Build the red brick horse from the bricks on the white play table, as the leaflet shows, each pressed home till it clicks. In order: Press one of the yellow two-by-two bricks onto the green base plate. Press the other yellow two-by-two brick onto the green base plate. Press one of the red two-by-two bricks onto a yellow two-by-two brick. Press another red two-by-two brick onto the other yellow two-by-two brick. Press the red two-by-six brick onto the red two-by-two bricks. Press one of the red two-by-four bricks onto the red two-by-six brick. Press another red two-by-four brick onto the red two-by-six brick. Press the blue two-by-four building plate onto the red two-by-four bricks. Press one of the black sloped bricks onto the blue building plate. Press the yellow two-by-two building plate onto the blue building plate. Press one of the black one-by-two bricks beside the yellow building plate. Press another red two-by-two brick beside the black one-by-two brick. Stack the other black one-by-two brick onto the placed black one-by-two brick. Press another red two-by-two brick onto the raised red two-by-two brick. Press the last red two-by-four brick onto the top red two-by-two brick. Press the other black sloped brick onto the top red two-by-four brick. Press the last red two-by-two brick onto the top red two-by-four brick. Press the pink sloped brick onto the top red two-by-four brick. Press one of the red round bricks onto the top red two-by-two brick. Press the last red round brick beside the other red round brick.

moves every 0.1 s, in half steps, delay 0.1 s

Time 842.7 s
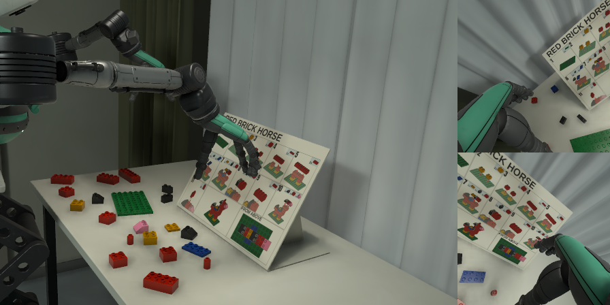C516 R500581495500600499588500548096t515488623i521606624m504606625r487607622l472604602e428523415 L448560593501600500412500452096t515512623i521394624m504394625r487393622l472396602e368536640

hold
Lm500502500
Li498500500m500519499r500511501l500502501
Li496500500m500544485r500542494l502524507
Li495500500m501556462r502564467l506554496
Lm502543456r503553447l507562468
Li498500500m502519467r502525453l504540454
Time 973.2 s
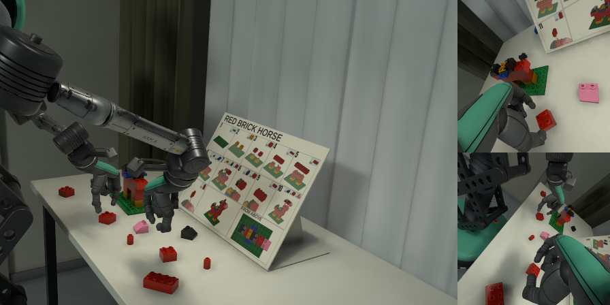C516 R467610482499600500446500584011t518529606i517566607m506544574r490540566l478539559e427524417 L427624545500600500457500410026t515482624i515424625m506457574r490460566l479461560e360569586

L504534497t500496500i500505500
L500528500
L500518500t500496500i500504500
L500508500t500497500i500504500
Lt500497500i500504500
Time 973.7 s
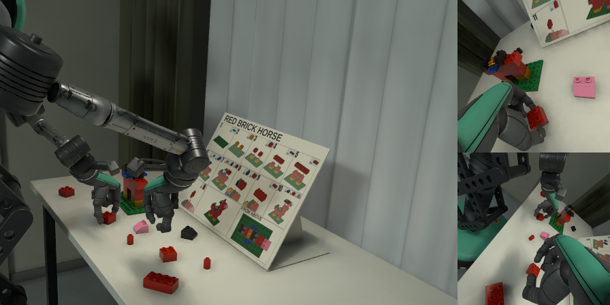C516 R467610482499600500446500584011t518529606i517566607m506544574r490540566l478539559e427524417 L428631545500600500458500409020t515478624i515429625m506457574r490460566l479461560e360570584

Lt500497500i500504500
Lt500497500i500505500
Lt500501500i500501500
L500498500t501495499i501506498m500500499r500500499l500500499
L500486502t501488498i502512497m500500497r500500497l501500497
L505470503500502500500t502484496i502514496e509492513
L513448512500510500500t501485496m500500497r500500497e512486530
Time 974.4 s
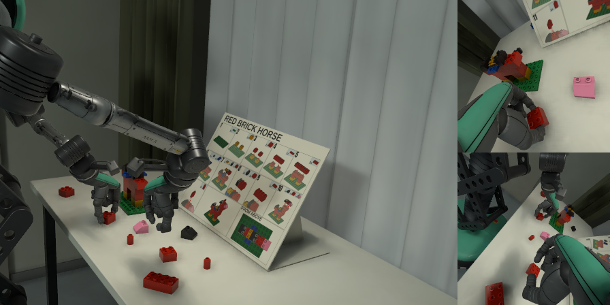C516 R467610482499600500446500584011t518529606i517566607m506544574r490540566l478539559e427524417 L427630545500600500458500409016t515476624i516433625m506456573r490460565l479461559e360570584

L523430524500522500500t501484496i501515496m500500497r500500497l501500498e513480546
L536418536500538500500t501485496m500500497l501500498e513470565
L544414544500550500500m500500497r500500497l500500498e513460577
L548418554500554500500m500500497r500499497l500500498e508454582
L546432558500552500500e502452579
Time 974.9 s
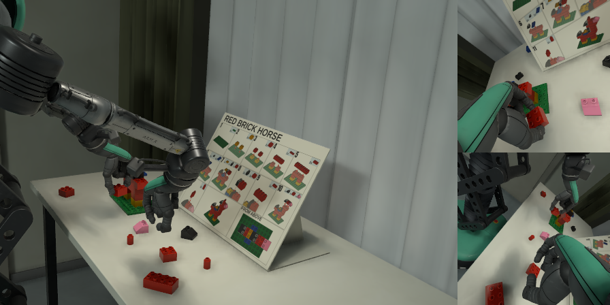C516 R467610482499600500446500584011t518529606i517566607m506544574r490540566l478539559e427524417 L435611552500600500436500424015t515474624i515433625m506456569r490460560l479461555e363563598

L540464557500540500500m500500497r500499498l500499498
L531496553500528500500
L518516537500516500500m500500497r500499498l500499498
L509518523
L502512510
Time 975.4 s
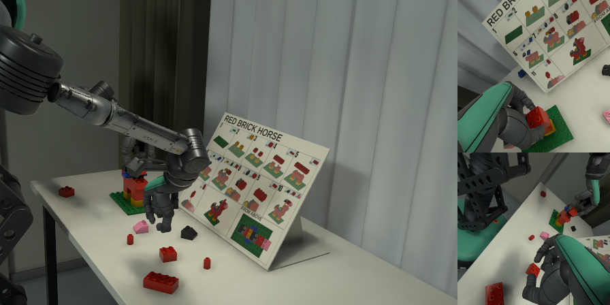C516 R467610482499600500446500584011t518529606i517566607m506544574r490540566l478539559e427524417 L445605566500600501414500449015t515474624i515433625m506456564r490459557l478460552e361555613

Lm500499499r499499499l500499499
hold
hold
L501510506
L500518510498502500500
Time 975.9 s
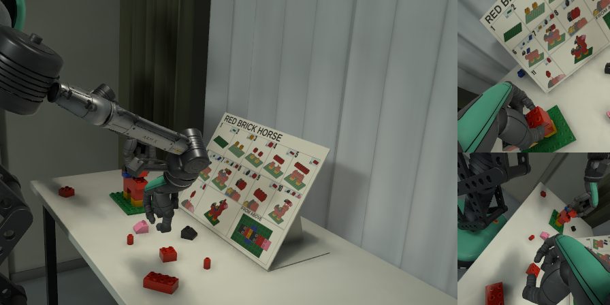C516 R467610482499600500446500584011t518529606i517566607m506544574r490540566l478539559e427524417 L445606567500600501414501449015t515474624i515433625m506455563r490458556l478458551e360555613

L500516510
L502510508
L501508504
L500506502
hold
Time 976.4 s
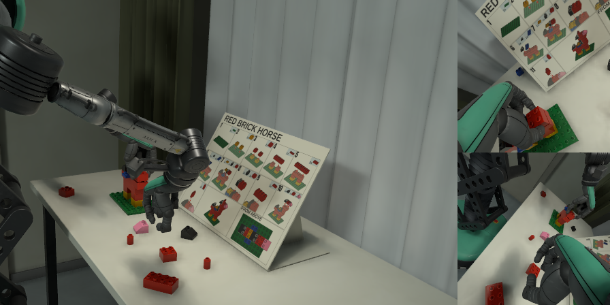C516 R467610482499600500446500584011t518529606i517566607m506544574r490540566l478539559e427524417 L445609569500600500414500450015t515474624i515433625m506455563r490458556l478458551e359555614

hold
L500506500t501482495i503518494r500499500
L500510500t501477493i504523492
L498518500
L498524500t502476492
L498522500
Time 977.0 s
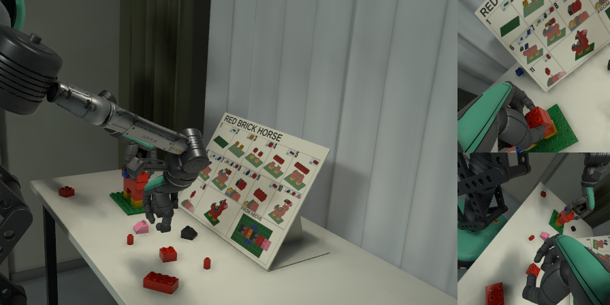C516 R467610482499600500446500584011t518529606i517566607m506544574r490540566l478539559e427524417 L445610569501600500414500450015t515474624i515434625m506455563r490457556l478458551e359556613

hold
Lt503477493
hold
L498516500t502482496i503517495
L498508500t501494499i501506499
L500502500t500501500i500499500
L500502500t500501500i500499500
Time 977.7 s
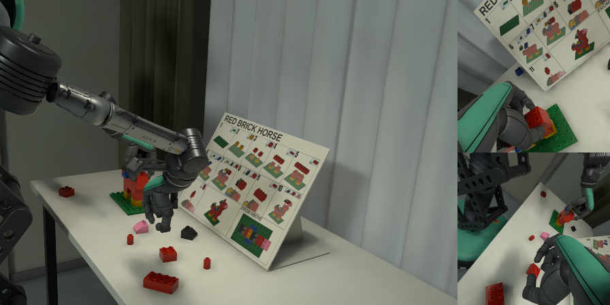C516 R467610482499600500446500584011t518529606i517566607m506544574r490540566l478539559e427524417 L445611569501600500414500450016t515475624i515433625m506455563r490457556l478458551e359556613

Lt500501500i500498500
L500500498t500502500i500498500
L500498500t500505500i500494500m500500502r500501501l500501501
L500492500t500508500i500492500m500501506r500501502
L500484500t500506500r500502506l501502505
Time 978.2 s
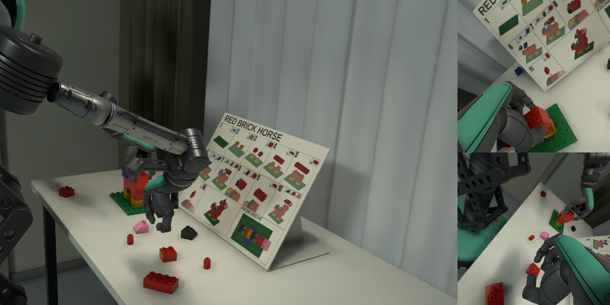C516 R467610482499600500446500584011t518529606i517566607m506544574r490540566l478539559e427524417 L445611569500600500414500450022t515479624i515428625m506455564r490458556l478459551e359556613

L502472502m500500506r500501504l501501504e508488509
L509462506500504500500m500500506r500503504l501502504
L532462526500520500500m500500505r500502503l500500504
L550470547500538500500r500501503
L554492565500554500500
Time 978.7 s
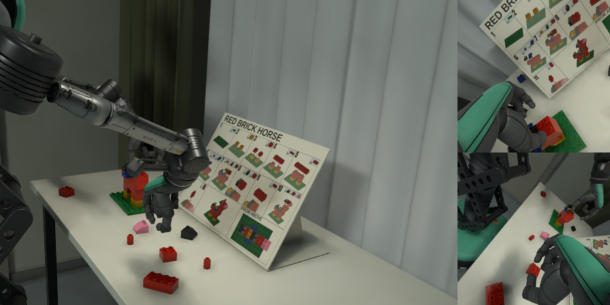C516 R467610482499600500446500584011t518529606i517566607m506544574r490540566l478539559e427524417 L451602574500600500407500463029t514484624i515423625m506456573r490461563l478461558e361550618

L547514572500564500500t500498501i500501501m500500501r500499503l501500502
L536528578498568500500t501494500i501506500m499500500r500499501l501500501
L526534578498568500500t500498500i500501500m500500501r500499502
L515536573498562498500e505458524
L507538566500556498500e513466514
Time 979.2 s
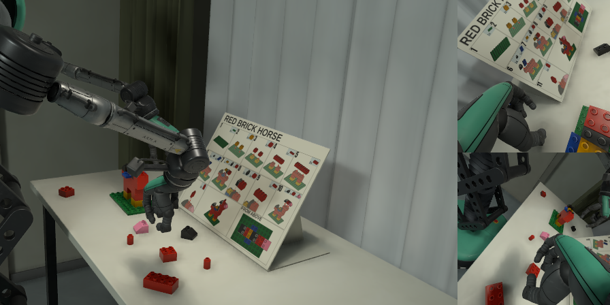C516 R467610482499600500446500584011t518529606i517566607m506544574r490540566l478539559e427524417 L460609593499600500402499522025t515481624i515425625m506456574r490460566l479461560e360540626

L502544561500552498500
L496556552500548498500
L493554536500536498500
L493544518500518498500
L497528505500506500500
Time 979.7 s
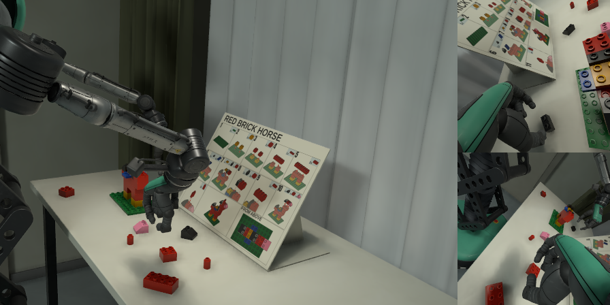C516 R467611482499600500446500584011t518529606i517566607m506544574r490540566l478539559e427524417 L460621605500600500416500554027t515482624i515424625m506456575r490460566l479461560e363541624

L500512500
hold
hold
L498514500500502500500
L500528498t500498500i500503500
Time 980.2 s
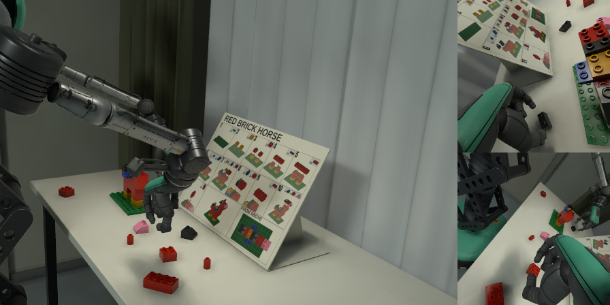C516 R467610482499600500446500584011t518529606i517566607m506544574r490540566l478539559e427524417 L460623605500600500416500555027t515482624i515424625m506456575r490460566l479461560e364543622

L499532496t500496500i500505500
L500526498
L500518500t500497500i500505500
L500508500t500497500i500505500
hold
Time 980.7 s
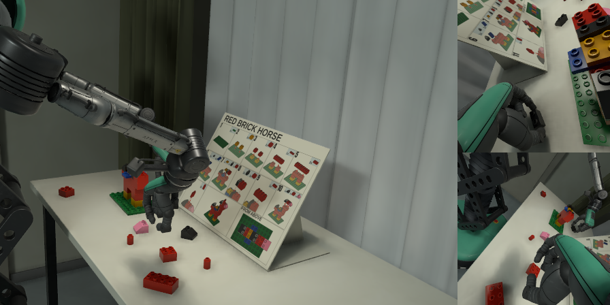C516 R467610482499600500446500584011t518529606i517566607m506544574r490540566l478539559e427524417 L460630605500600500417500555019t515478624i515430625m506456575r490460566l479461560e366546618

L500500500t500497500i500505500
Lt500497500i500505500
Lt500498500i500503499
L500498500t501492499i501508498m500500497r500500498l500500498
L500486500t501486497i502513496r500500497
L500468498500498500500t501485496i502514496m500500497l501500497
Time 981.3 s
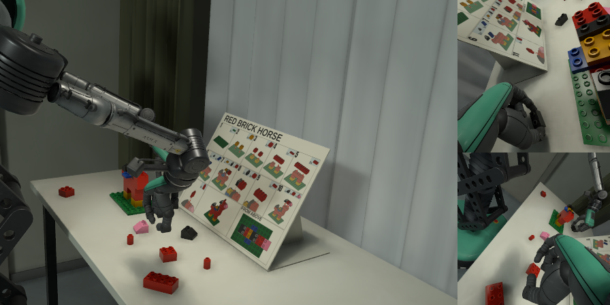C516 R467611482499600500446500584011t518529606i517566607m506544574r490540566l478539559e427524417 L460629605500600500417500555016t515476624i515434625m506456573r490460565l479461558e366546618

L502444491500488500500t501484496i502515496m500500497r500500497e483468536
L502428479500474500500m500500497r500500497l501500497e478458543
L500428467500460500500m500500497e472472534
L497436456498452500500m500500497r500500497l500500498e468502515
L493444446498446500500m500500497r500500497l500500498e474520501
